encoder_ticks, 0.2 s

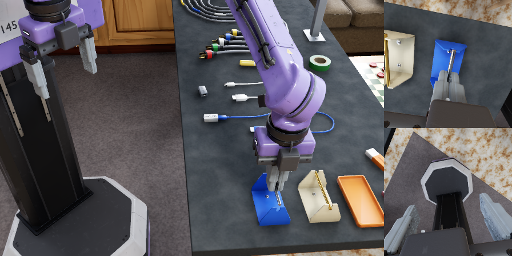R joints 118 35 84 134 84 98 -114, 289 -54 248, 0 0 -100, 0 -100 0, 94. L joints 99 7 47 48 -30 -79 6, 647 122 80, 1 -1 -100, -71 -70 0, 5. Torso joints 737. Camera 847 -355 655, -48 57 -67, 76 65 1
3393,2444,2998,3571,3001,3162,752,94,3175,2124,2578,2591,1710,1151,2122,5,737

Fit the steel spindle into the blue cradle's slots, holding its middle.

3393,2444,2998,3571,3001,3162,752,94,3172,2123,2577,2588,1709,1153,2121,0,737
